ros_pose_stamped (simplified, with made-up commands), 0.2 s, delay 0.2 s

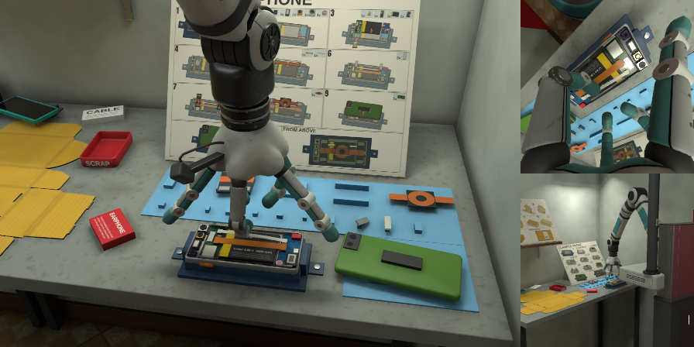R 537 -40 59, 0 0 -100, 98 21 0, 43, tips 0 -30 133, 107 -35 134, 17 24 133, -17 24 133, -113 -37 129. Base. Camera 81 -281 485, 74 37 -57, 42 -91 -4
pose: {position: {x: 0.5366, y: -0.0396, z: 0.0591}, orientation: {x: 0.630, y: 0.777, z: -0.001, w: 0.001}}
gripper: {position: 0.0429}
thumb: {thumb_x: 0.0000, thumb_y: -0.0299, thumb_z: 0.1332}
index: {index_x: 0.1074, index_y: -0.0352, index_z: 0.1340}
middle: {middle_x: 0.0173, middle_y: 0.0236, middle_z: 0.1332}
ring: {ring_x: -0.0171, ring_y: 0.0236, ring_z: 0.1329}
little: {little_x: -0.1127, little_y: -0.0366, little_z: 0.1288}
base: {forward: 0.0000, left: 0.0000, turn_left: 0.000}

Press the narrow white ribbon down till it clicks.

pose: {position: {x: 0.4972, y: -0.0483, z: 0.0577}, orientation: {x: 0.639, y: 0.769, z: -0.001, w: 0.001}}
gripper: {position: 0.0731}
thumb: {thumb_x: 0.0000, thumb_y: -0.0462, thumb_z: 0.1464}
index: {index_x: 0.1117, index_y: -0.0360, index_z: 0.1299}
middle: {middle_x: 0.0268, middle_y: 0.0369, middle_z: 0.1462}
ring: {ring_x: -0.0273, ring_y: 0.0375, ring_z: 0.1467}
little: {little_x: -0.1128, little_y: -0.0365, little_z: 0.1287}
